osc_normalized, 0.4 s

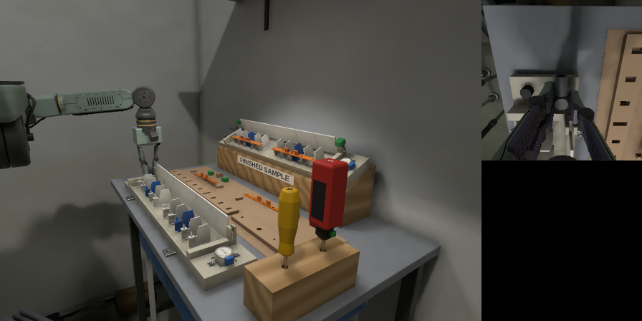R 607 253 50, 0 0 -100, 100 -7 0, 20. Base. Camera 276 -690 339, 59 76 -26, 79 -61 1

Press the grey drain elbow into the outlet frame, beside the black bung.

[0.000, 0.000, -0.093, 0.000, 0.000, 0.000, 0.83, 0.000, 0.000, 0.000]
